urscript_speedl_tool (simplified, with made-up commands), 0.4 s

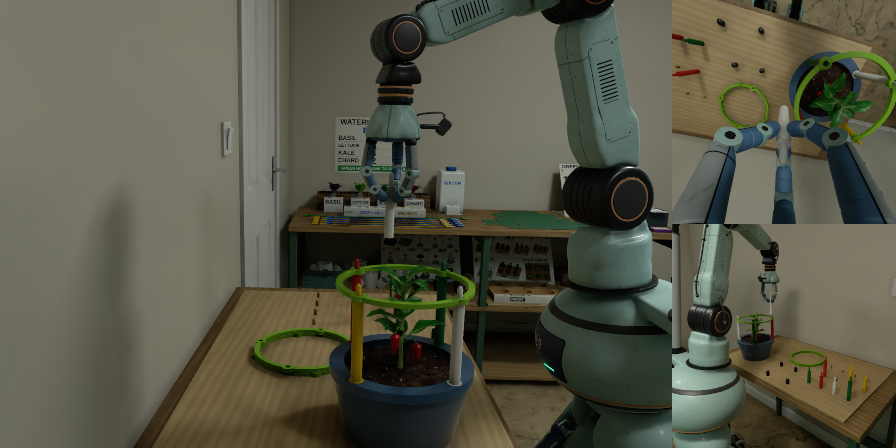R 96 129 960, -1 100 0, -30 0 -95, 10, tips 0 -13 145, 11 6 145, -12 6 145. Base. Camera 1257, 0 19 98, 100 -2 0

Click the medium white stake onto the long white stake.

speedl(in_tool([0.143, 0.187, -0.059, 0.00, -0.01, -0.03]), a=5)
rq_move(255)
set_thumb([0.000, 0.000, 0.000])
set_index([0.000, 0.000, 0.000])
set_middle([0.000, 0.000, 0.000])
set_base([0.000, 0.000, 0.000])
